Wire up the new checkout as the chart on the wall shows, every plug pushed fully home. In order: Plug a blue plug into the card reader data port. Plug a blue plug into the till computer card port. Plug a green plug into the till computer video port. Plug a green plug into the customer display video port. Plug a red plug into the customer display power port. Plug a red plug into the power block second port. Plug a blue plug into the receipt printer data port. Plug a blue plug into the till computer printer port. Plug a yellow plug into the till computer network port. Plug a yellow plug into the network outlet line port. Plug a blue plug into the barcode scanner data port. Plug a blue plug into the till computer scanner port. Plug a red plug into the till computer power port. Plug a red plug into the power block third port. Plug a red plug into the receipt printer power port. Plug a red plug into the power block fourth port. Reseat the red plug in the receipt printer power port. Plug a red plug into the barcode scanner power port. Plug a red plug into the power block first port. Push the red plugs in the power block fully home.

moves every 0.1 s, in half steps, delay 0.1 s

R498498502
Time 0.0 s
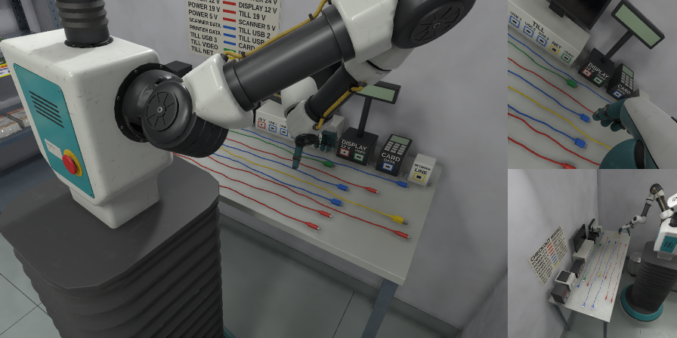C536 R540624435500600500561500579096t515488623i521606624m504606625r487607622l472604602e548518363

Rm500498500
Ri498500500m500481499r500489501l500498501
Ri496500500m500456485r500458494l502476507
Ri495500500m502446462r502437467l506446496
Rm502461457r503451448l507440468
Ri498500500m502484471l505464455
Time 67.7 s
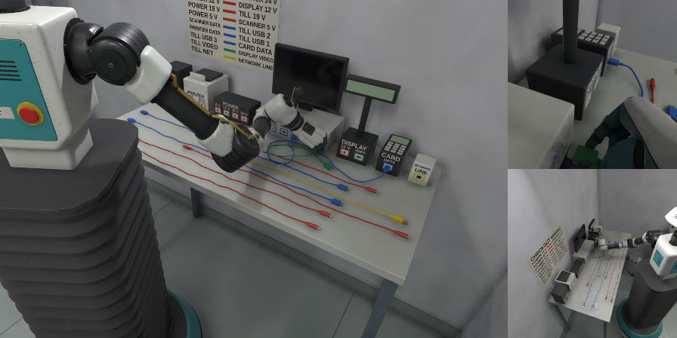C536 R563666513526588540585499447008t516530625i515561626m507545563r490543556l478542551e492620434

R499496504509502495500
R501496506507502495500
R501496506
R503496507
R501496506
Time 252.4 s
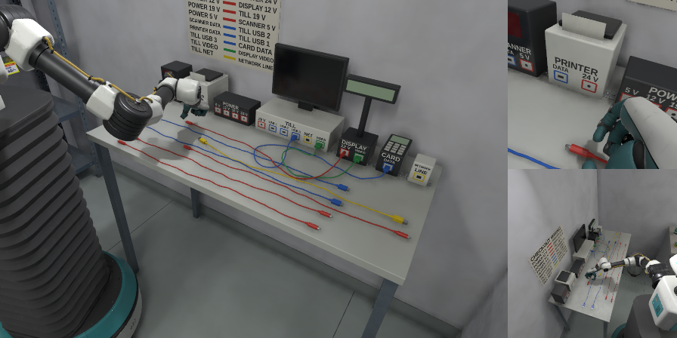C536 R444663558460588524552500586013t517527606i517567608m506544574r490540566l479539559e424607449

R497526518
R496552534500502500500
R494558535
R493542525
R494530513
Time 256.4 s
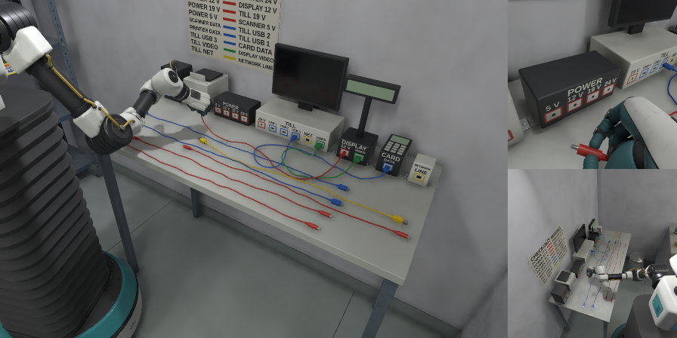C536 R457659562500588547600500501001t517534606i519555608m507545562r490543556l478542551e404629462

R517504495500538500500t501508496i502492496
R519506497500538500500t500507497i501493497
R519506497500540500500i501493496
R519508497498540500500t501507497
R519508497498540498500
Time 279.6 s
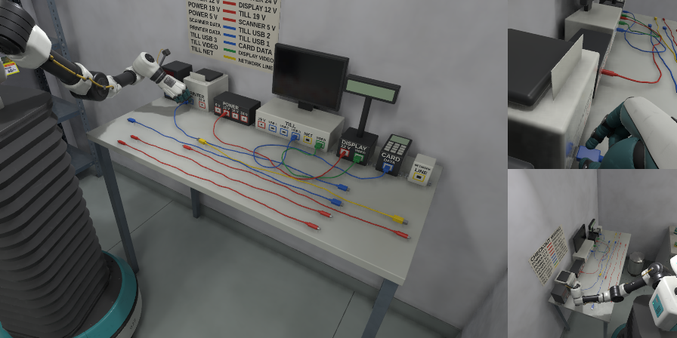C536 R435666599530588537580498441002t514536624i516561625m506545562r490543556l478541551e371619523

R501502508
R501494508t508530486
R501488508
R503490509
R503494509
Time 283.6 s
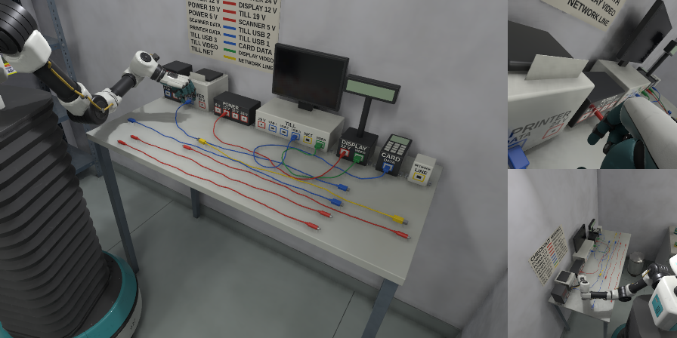C536 R441657581530595506595470502016t515525624i515569625m506543574r490540566l479539560e373632503

R511496473475472493500
R511496473475472492500
R511496473475472492500
R511498473473470491500
R509498473473470493500
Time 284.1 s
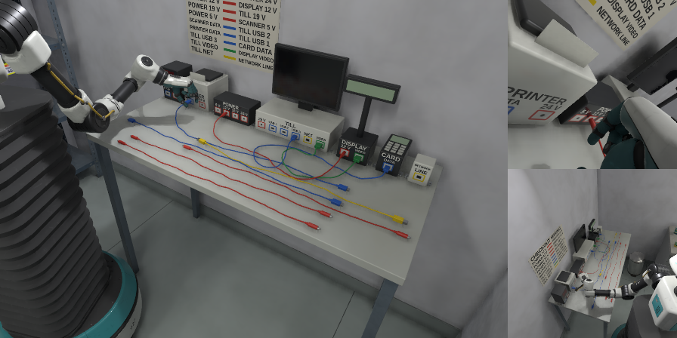C536 R444657575535593494590468530016t515525624i515569625m506543574r490540566l479539560e376634497

R509498473475470493500
R509498473475472492500
R511498473473472491500
R511500473473472491500
R509502473473470493500
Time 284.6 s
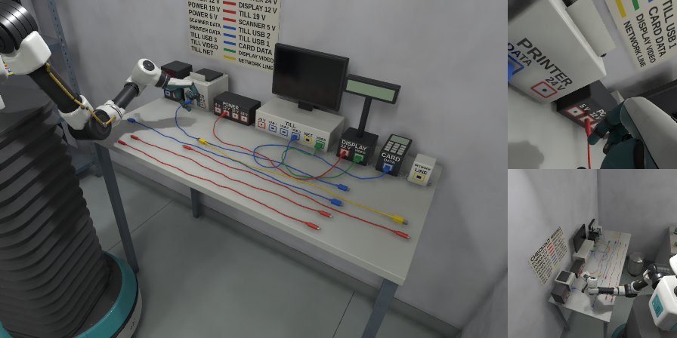C536 R447657568545588483576473559016t515525624i515569625m506543574r490540566l479539560e379636489

R509504473475470493500
R509504473475470493500
R509506473475472492500
R509508473473472491500
R509508473473472493500
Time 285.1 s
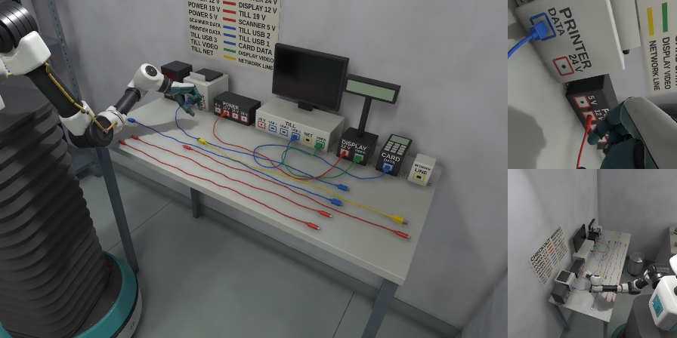C536 R451659561555580476556486582016t515525624i515569625m506543574r490540566l479539560e383637480

R510508475473470493500
R508508475475472493500
R505504483485482495500
hold
hold
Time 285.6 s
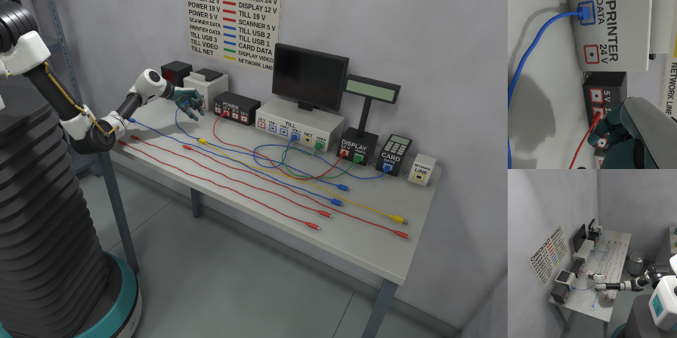C536 R453660555565572474537500593016t515525624i515569625m506543574r490540566l479539560e387637472

hold
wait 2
B500498500
B499495499
B497490498
B496486497
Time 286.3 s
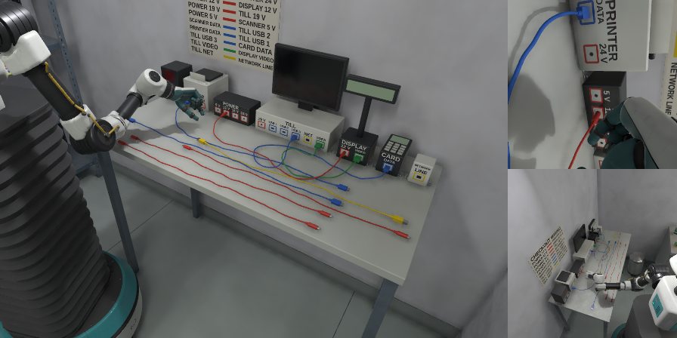C536 R454660555564572474537500593016t515525624i515569625m506543574r490540566l479539560e389637471

B496482496
B495479495
B494475494
B493471493
B492468493
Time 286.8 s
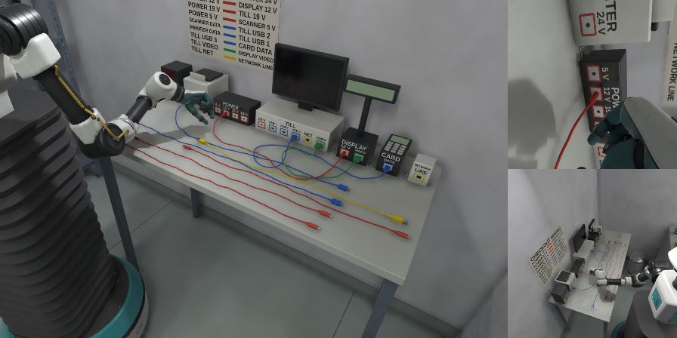C536 R466660547564572473539500592016t515525624i515569625m506543574r490540566l479539560e401637464

B491466493
B491463492
B490460491
B489458490
B489457490
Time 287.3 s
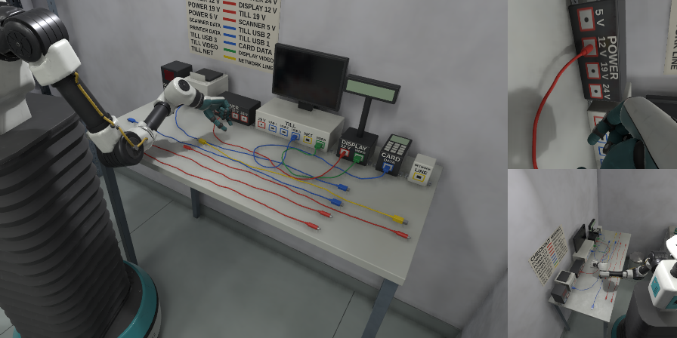C536 R486661533563572471542500591016t515525624i515569625m506543574r490540566l479539560e419637452

B489455490
B488453490
B488453490
B488452489
B488452489
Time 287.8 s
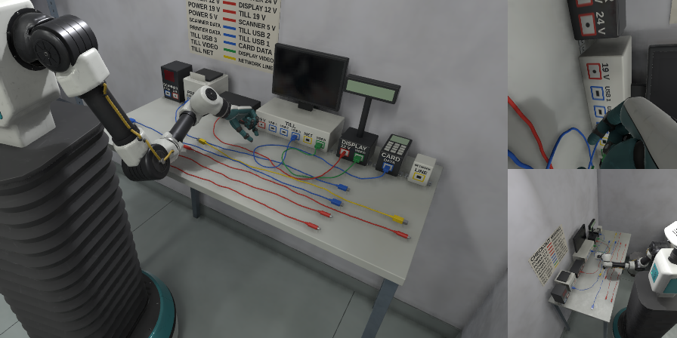C536 R511661515562572469545500589016t515525624i515569625m506543574r490540566l479539560e440637436

B488453489
B488453490
B488454490
B489456490
B490458490
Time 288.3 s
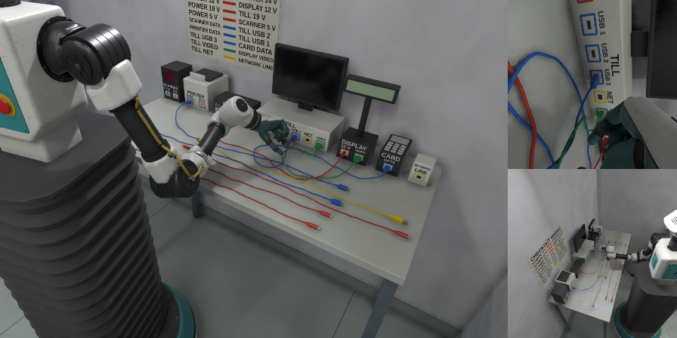C536 R533661497561572467548500588016t515525624i515569625m506543574r490540566l479539560e458637423

B490459491
B490461492
B491463492
B491466492
B492470493
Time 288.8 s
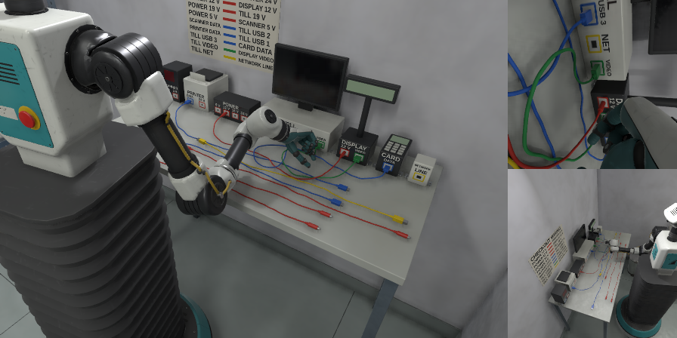C536 R554660480560572465551500586016t515525624i515569625m506543574r490540566l479539560e475637408

B493473494
B494476495
B495480495
B496484496
B497488497
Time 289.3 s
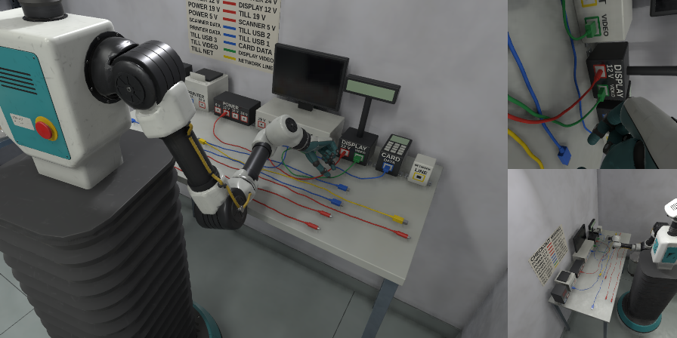C536 R568661467559572463553500585016t515525624i515569625m506543574r490540566l479539560e488637397

B498492498
B499496499
hold
hold
hold
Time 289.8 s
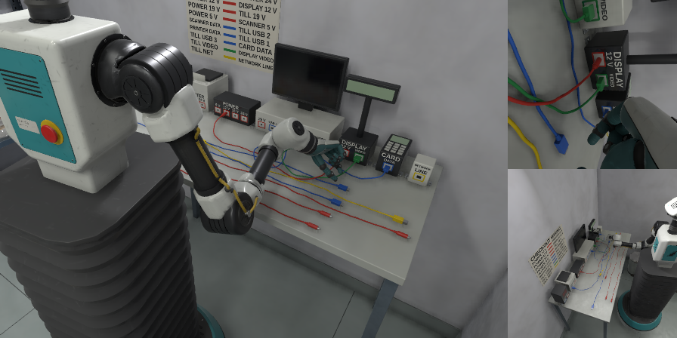C536 R570660465559572463554500584016t515525624i515569625m506543574r490540566l479539560e490637395

hold
R502502500
R515524505
R527544509
R527546509
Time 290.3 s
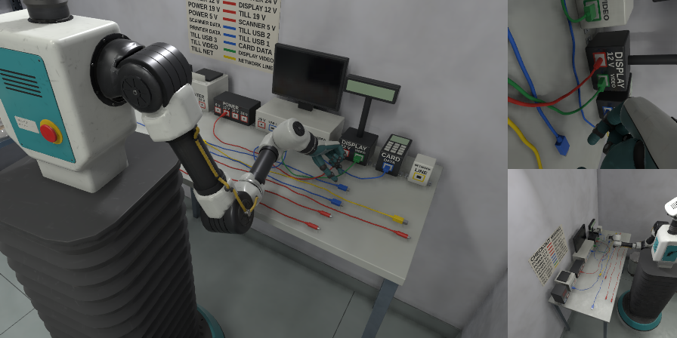C536 R572664465558572463554500584016t515525624i515569625m506543574r490540566l479539560e491637397

R519534507
R510524502
R504518499500498500500t500505500i500495500
R500512498
R498508498t500505500i500494500
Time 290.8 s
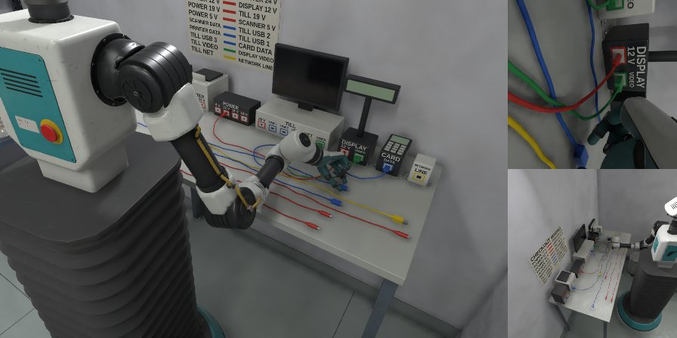C536 R576672466559572463553500585015t515526624i515568626m506543574r490540566l479539560e491636398

Rt500504500i500494500
Rt501504500i501494500
Rt500504500i501492499
Rt500504500i501492499
Rt501503499i501494498
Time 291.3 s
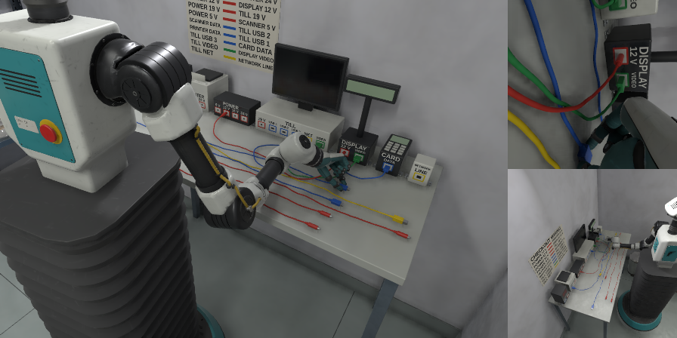C536 R576673467559572463553500585005t515532625i515562626m506544575r490540566l479539560e491636398

Rt501509497i502488496m500500498r500500498l500501498
Rt502516494i503483493m500500497r500500497l500500497
Rt502517494i503482493m500500497r500500497l501500497
Ri503482493m500500497r500500497l501500497
Rm500500497r500500497
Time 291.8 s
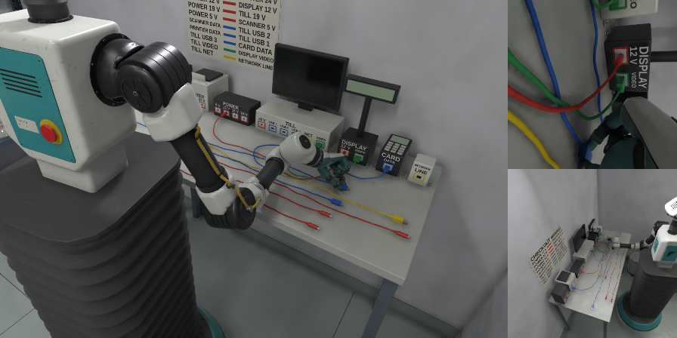C536 R577673466559572463553500585003t515534624i515560626m506544572r490540563l479539557e491636398

Rm500500497r500500497l500500498
Rm500500497r500500497l500500498
hold
R496488499m500500497r500501497l500501498
R496466499
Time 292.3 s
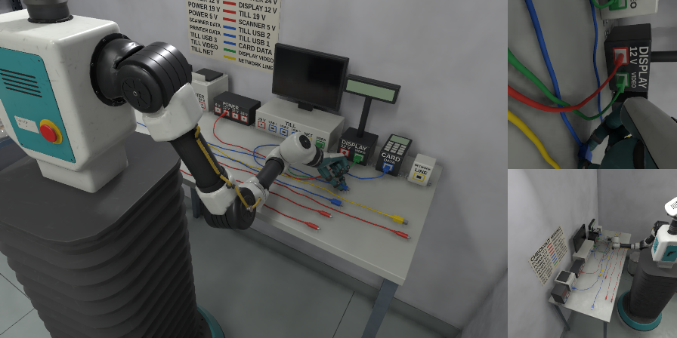C536 R576673466559572463553500585003t515534624i515560626m507544567r490540559l479539553e491636398

R486448512500490500500t502514496i503484495m500500497l500501498
R467448529500478500500t501509498i502490497m500500497r499501499l500501499
R450458542500468500500t501507498i501491497m500501498l500501499
R443466549500462500500r499502500
R442472551502460498500i501492498
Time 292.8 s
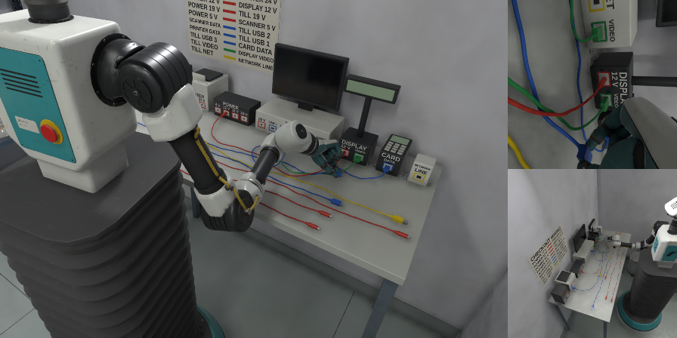C536 R568662474565572476535500594005t515532624i516560625m507545563r490542556l478541551e489637397

R442476551502460500500r500501500
R444482551502460500500t501511497i501490497
R444486551502460500500t502512496i502488496
R442490553502458500500t502514496i502486495
R442494553500460500500t502515495i502485495
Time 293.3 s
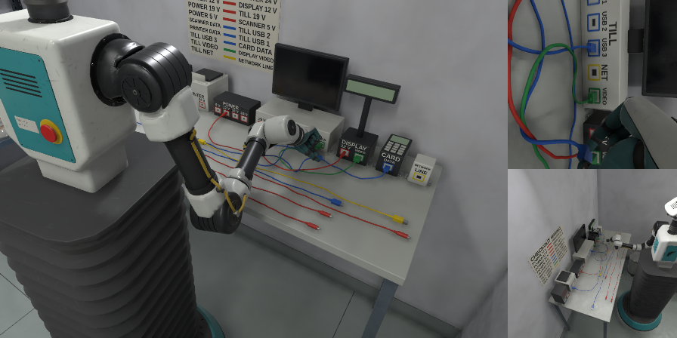C536 R556658487570572498504499600004t515533624i516560626m507545563r490543557l478541551e484639398

R442496553500460500500t503517495i503484494r500501499
R442498555502460500500t503518494i503483494
R444498553502460500500
R444498553502460500500
R444496553502458500500
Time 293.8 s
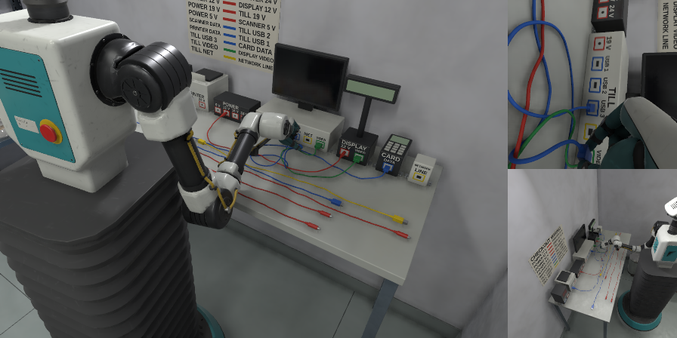C536 R540658503565571525465498594004t515533624i516560626m507545563r490543556l478541551e478640404

R444496553502458500500
R446496553500460500500
R444496553500460502500
R444492553502460502500
R446490553502460500500
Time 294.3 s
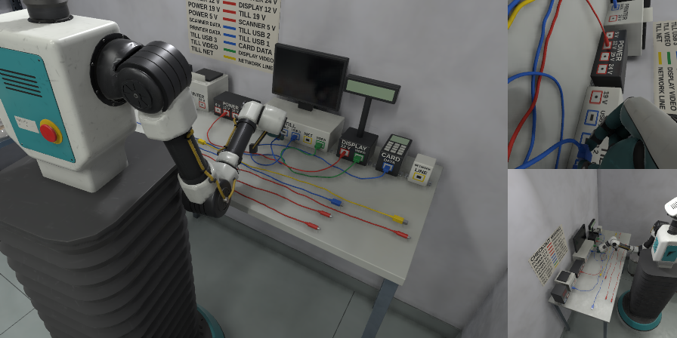C536 R526658518552571547435497576004t515533624i516560626m507545563r490543556l478541551e477639413

R446490553500460500500
R444488555500458500500
R456490543502468500500
R478492520502484500500
R493496503
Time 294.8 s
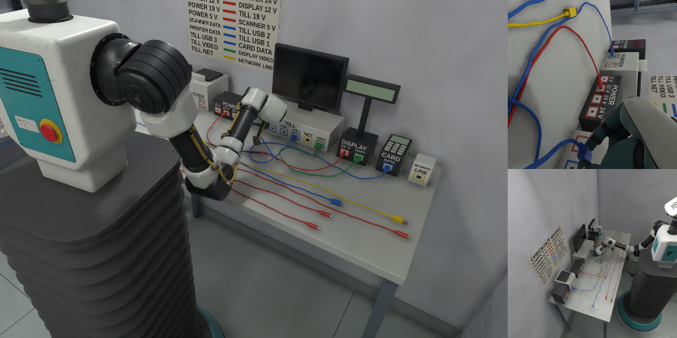C536 R514656530537570561416497554004t515533624i516560626m507545563r490543556l478541551e478635423

R498496498t503512497i502488496m500500499
Rt502507498i501492497
hold
Rt501508498m500500501
Ri501492498r500499500
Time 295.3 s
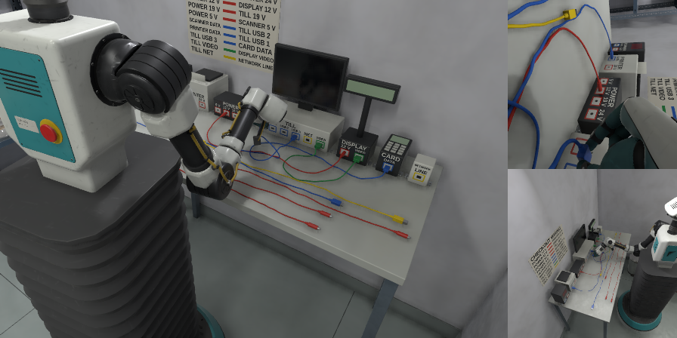C536 R514656530537571561416497554005t516532624i516560625m507545562r490543556l478541551e478635423

hold
hold
R509518518496500499500
R520538536494502499500
R523542543494502499500
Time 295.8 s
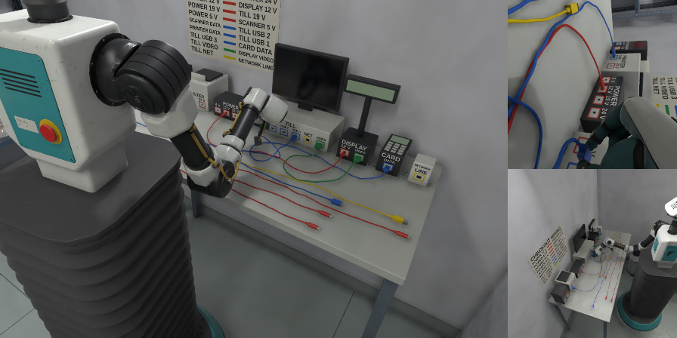C536 R517660533537572559416498554005t516533624i516560626m507545563r490542556l478541551e479633427

R520536536496502499500t501510497i501490497
R516522527t502512496i502488496
R511510520t501514496i502486496r500501500
R506500511t501511496i502488496m500500499
R500498502498500500500t501507498i501491498
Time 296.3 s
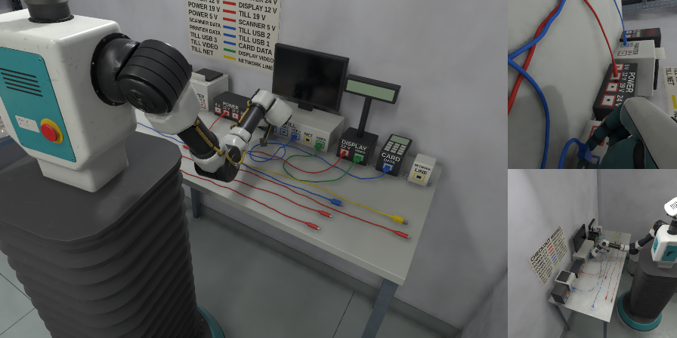C536 R521666540537573557417499555004t515533624i515560626m507545563r490543556l478541551e482629434

hold
Rt501508498m500500501
R498496500
hold
R500496500502498500500
R502496502504496503500
